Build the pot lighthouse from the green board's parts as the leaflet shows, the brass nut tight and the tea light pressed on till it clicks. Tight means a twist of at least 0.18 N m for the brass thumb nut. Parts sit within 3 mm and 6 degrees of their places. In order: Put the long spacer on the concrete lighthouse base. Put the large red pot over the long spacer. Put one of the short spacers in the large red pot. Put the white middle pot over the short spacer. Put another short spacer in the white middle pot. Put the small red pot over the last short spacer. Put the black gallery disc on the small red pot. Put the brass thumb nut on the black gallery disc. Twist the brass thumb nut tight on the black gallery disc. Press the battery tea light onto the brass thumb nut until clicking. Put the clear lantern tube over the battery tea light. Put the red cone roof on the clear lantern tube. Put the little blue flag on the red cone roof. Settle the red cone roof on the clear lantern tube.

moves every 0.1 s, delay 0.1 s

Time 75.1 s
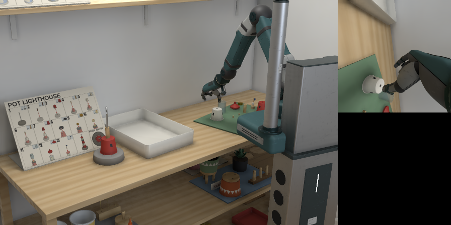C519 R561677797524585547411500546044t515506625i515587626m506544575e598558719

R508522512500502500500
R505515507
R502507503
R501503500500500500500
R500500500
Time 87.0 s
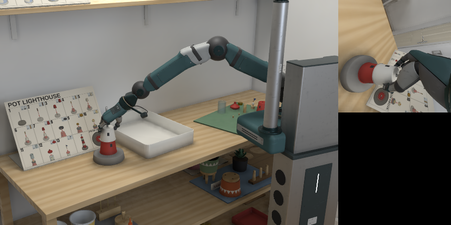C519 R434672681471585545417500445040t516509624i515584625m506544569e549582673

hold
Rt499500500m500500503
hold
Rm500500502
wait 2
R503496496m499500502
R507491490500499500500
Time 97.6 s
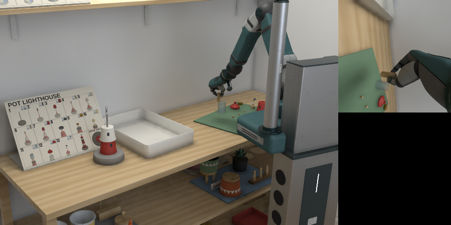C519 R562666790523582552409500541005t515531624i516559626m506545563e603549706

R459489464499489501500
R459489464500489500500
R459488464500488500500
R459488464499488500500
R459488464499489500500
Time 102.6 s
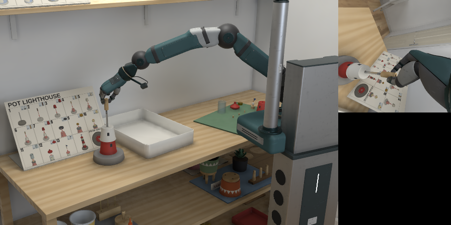C519 R434641681469583546418500443005t515531624i516559626m506545563e557570673

R500525500
R500528500
R501527500
R501523500
R500516500
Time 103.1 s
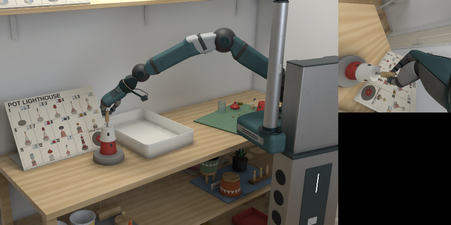C519 R434655681469583546418500443005t515531624i516559626m506545563e554574673

R500512500
R500508500t501507498i501493498
R501504500t500502499i500498499
R501501500t500499500i500501500
Rt500497500i500503500
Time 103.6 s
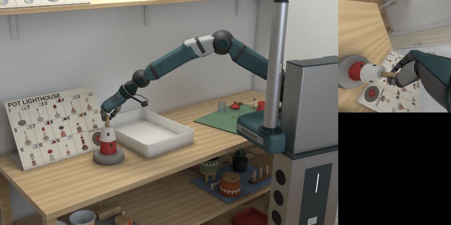C519 R434659681469583546418500443007t515530624i515560626m506545563e553576673

Rt500495500i499505500
Rt500494500i499507500m500499505
Rt500498500i499505500m500499504
Rt500501500i500502500m500499508
Rm500500505
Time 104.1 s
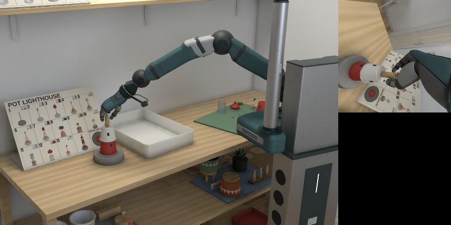C519 R434659681469583546418500443014t515526624i515567626m507544567e553576673

hold
Rm500500502
Rm500500502
Rm500500502
R501499499m500500502
R503496495500499500500m500500502
R507491490
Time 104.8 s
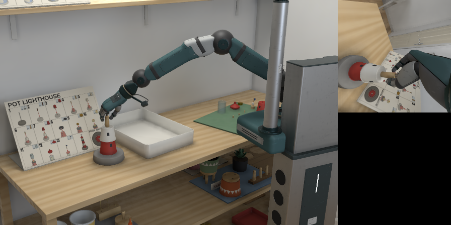C519 R435659680468583546418500443013t515527624i515567626m507543573e553575673

R512482484500498500500
R516475480500497499500
R519466480500497499500
R523461484500497500500t500495500i500505500
R532468498500499500500t500483500i500517500
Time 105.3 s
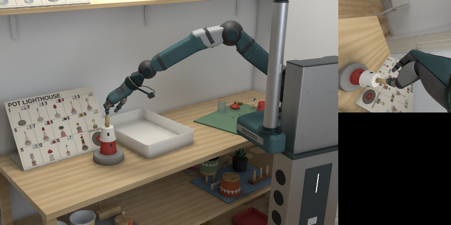C519 R444643670466583544421500438013t515527624i515567626m507543574e564563669

R539480514500502499500t500483500
R541493527500505499500
R540503534500506500500i500504499
R539508537500507500500
R538509538500507499500
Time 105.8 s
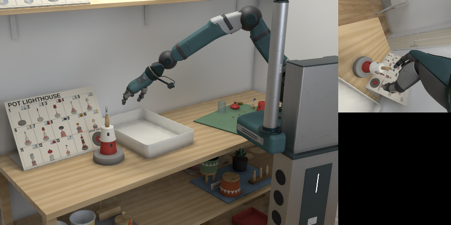C519 R465640683469583547416500445038t515510624i515583625m507543574e581551673

R539509538500508499500
R539508538500508499500
R539508539500508499500
R539509539500509500500
R539509539500509500500
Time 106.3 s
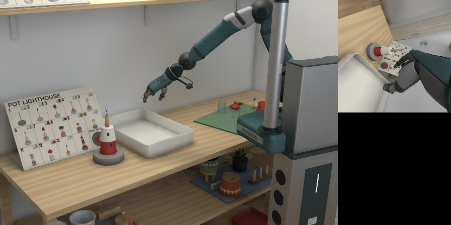C519 R487645703477583550409500458039t515510624i515584625m507543574e593545677

R539508539500510499500
R539508539500510499500
R539508540501510500500
R540508540501511500500
R540508539500512499500
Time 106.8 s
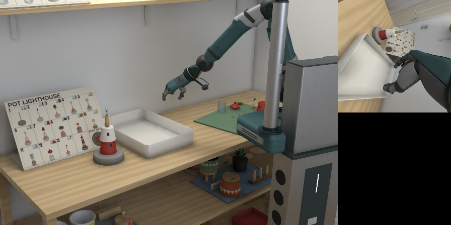C519 R509649722486583554403500476039t515510624i515584625m507543574e602542680

R539508540500512499500
R539508540500512499500
R540508540501513500500
R540508540501513500500
R540508540501513500500
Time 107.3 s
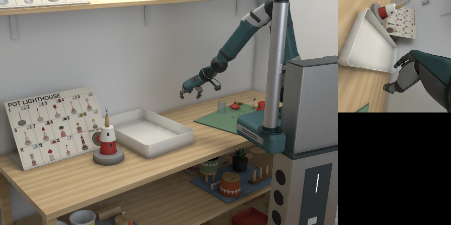C519 R530654742499583555400500499039t515510624i515584625m507543574e607542682

R540508540500513499500
R540508540500514499500
R541508540500514500500
R541508540501514500500
R541508540501513499500
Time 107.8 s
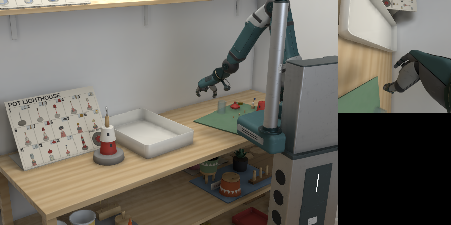C519 R551658761513583554403500524039t515510624i515584625m507543574e608542688

R541508540501513499500
R542508540501514500500
R542508540500513500500
R541508540500513499500
R542508539501512499500
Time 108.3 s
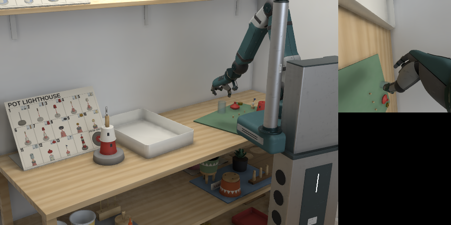C519 R573663781526583549411500547039t515510624i515584625m507543574e609545699

R542508539501512500500
R542508540501512500500
R542508539500511500500
R542508539500511499500
R541508539501510499500
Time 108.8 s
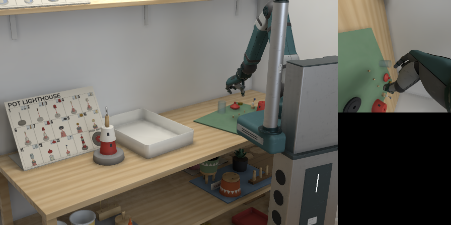C519 R595667801536583542423500564039t515510624i515584625m507543574e613550712

R541508539501510500500
R542508538501509500500
R542508538501509499500
R541509538500508500500
R540512537500508500500
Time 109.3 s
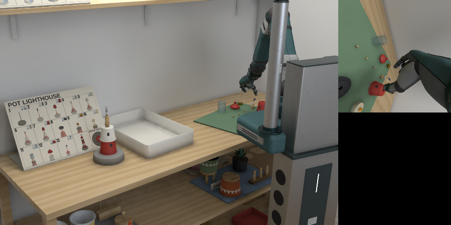C519 R617672821543583536436500577039t515510624i515584625m507543574e619559725

R537516534501507500500
R528523525501505500500
R519527516501503499500
R512523509
R507515504500501500500
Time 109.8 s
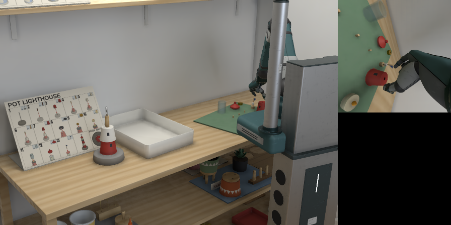C519 R630683832546583532442500582039t515510624i515584625m507543574e624570736

R503507502
hold
hold
hold
R502506501
R504512503500501500500
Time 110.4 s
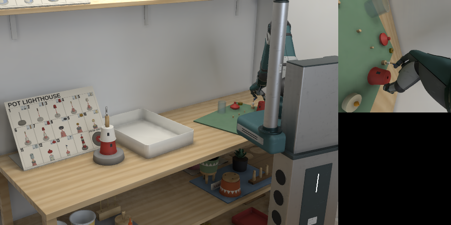C519 R631685833546583532443500582039t515510624i515584625m507543574e625572738

R506516505
R506516506501501500500
R506514504
R505510503500501500500
hold
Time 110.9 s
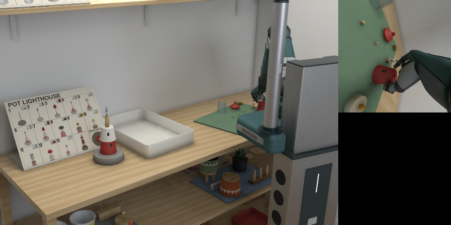C519 R634693835547583531444500583039t515510624i515584625m507543574e626578742

R500501500
Rt500506500i500494500
hold
Rt500506500
R500500500t500504500i500495500
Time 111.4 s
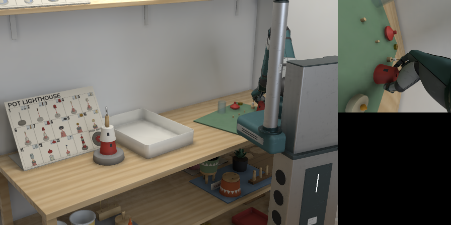C519 R635694835547583531445500583032t515514624i515579625m507543574e626579743

Rt500499500i500499500
Rt501502500i501497500m500500499
Rm500500498
Rt500504500i500497500m500500497
Ri500497500m500500497
hold
Ri500496500m500500498
hold
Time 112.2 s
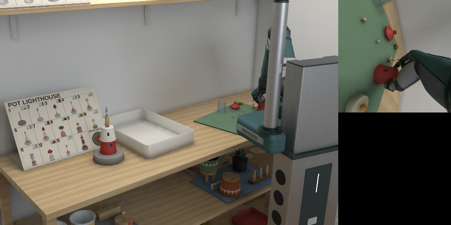C519 R635694835547583531445500583029t515516625i515577626m507543569e626579743

hold
R500495500
R500489500
R500483500
R499477499
R492470494500499500500
